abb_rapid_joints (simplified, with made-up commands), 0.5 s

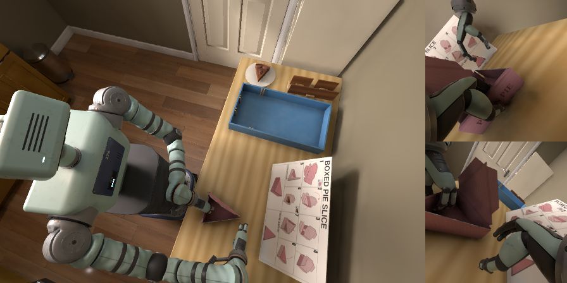R joints 45 21 1 73 98 -114 -14, 558 -181 77, -5 12 -99, 36 93 9, 51, tips 13 7 105, 18 71 105, 3 71 105. L joints 39 3 -55 100 31 -107 87, 412 -95 16, 7 -2 -100, -96 26 -7, 1, tips 14 -35 102, 18 -48 104, 4 -48 102. Torso joints 287. Base. Camera 505 -107 971, -10 33 -94, 99 11 -6
T_ROB_R: MoveAbsJ [45.4,21.4,0.9,73.0,98.1,-114.0,-13.8], v10, fine, tool0;
T_ROB_R: g_MoveTo 51.1;
T_ROB_R: Set_thumb [12.7,7.4,104.7];
T_ROB_R: Set_index [17.6,71.1,105.5];
T_ROB_R: Set_middle [3.2,71.0,104.9];
T_ROB_L: MoveAbsJ [38.9,2.5,-54.6,99.6,31.3,-107.3,87.2], v10, fine, tool0;
T_ROB_L: g_MoveTo 0.7;
T_ROB_L: Set_thumb [13.5,-34.6,102.3];
T_ROB_L: Set_index [18.4,-48.3,103.8];
T_ROB_L: Set_middle [4.1,-47.7,102.3];
Set_torso [287.0];
Set_base [0.0,0.0,0.0];

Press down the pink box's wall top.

T_ROB_R: MoveAbsJ [26.0,24.7,2.8,103.4,110.2,-117.4,-3.6], v300, fine, tool0;
T_ROB_R: g_MoveTo 51.9;
T_ROB_R: Set_thumb [12.9,7.1,104.7];
T_ROB_R: Set_index [18.0,71.5,105.4];
T_ROB_R: Set_middle [3.2,71.1,104.9];
T_ROB_L: MoveAbsJ [39.0,2.6,-54.8,99.1,31.2,-106.7,87.1], v10, fine, tool0;
T_ROB_L: g_MoveTo 0.0;
T_ROB_L: Set_thumb [14.9,-51.2,94.8];
T_ROB_L: Set_index [17.2,-36.9,98.8];
T_ROB_L: Set_middle [4.1,-42.8,99.6];
Set_base [0.0,0.1,0.0];
